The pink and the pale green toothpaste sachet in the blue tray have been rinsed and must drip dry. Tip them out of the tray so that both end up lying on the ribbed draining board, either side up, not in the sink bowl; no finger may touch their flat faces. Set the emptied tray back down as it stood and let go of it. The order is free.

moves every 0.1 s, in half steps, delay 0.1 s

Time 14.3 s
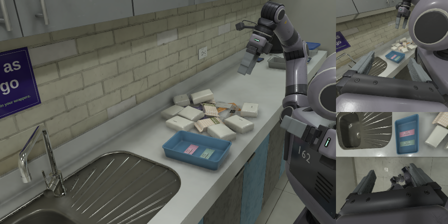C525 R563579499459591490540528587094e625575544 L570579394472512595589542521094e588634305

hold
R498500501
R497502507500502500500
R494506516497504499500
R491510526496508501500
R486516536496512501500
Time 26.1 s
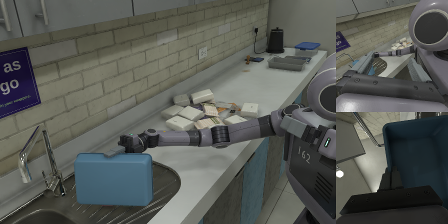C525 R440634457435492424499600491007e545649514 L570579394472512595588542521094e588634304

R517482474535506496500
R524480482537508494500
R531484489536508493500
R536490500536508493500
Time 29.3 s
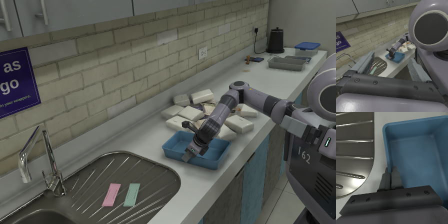C525 R509676513457583535550490586007e572618552 L570579394472512595588542521094e588634304

R500504500500500500529
hold
hold
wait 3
R500496500
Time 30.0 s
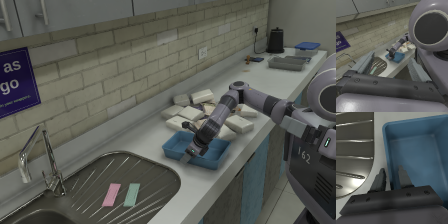C525 R509676513457583535549490586036e572618552 L570579394472512595588542521094e588634304

R500484500
R502466499
R502442499
R502422499500502500540
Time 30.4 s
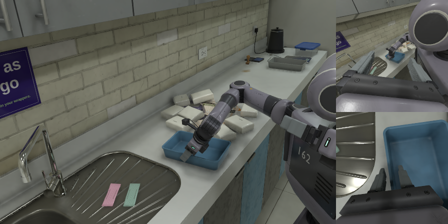C525 R509669513457583534549490586036e573617553 L570579394472512595588542521094e588634304

R503410501500502500540
R503410498502500499540
R502422499502500499540
R502442499500500500519
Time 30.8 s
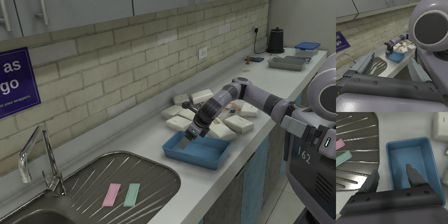C525 R510651512457583535550490586084e573613552 L570579394472512595588542521094e588634304

R501468502
hold
hold
hold
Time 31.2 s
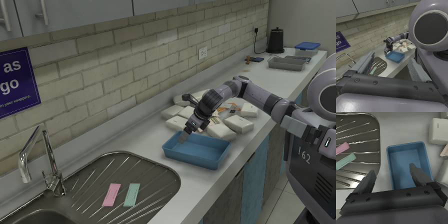C525 R510647513457583534550490586094e573612552 L570579394472512595588542521094e588634304

hold
hold
hold
hold
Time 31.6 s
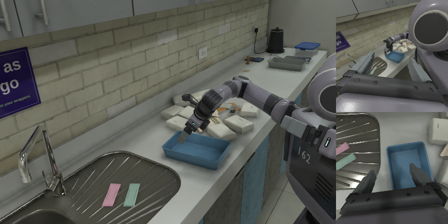C525 R510647513457583534550490586094e573612552 L570579394472512595588542521094e588634304

hold
hold
hold
hold
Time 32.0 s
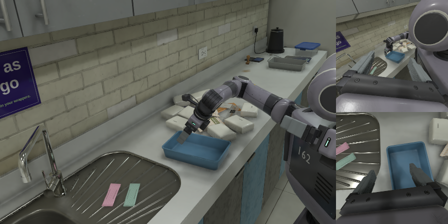C525 R510647513457583534550490586094e573612552 L570579394472512595588542521094e588634304

done
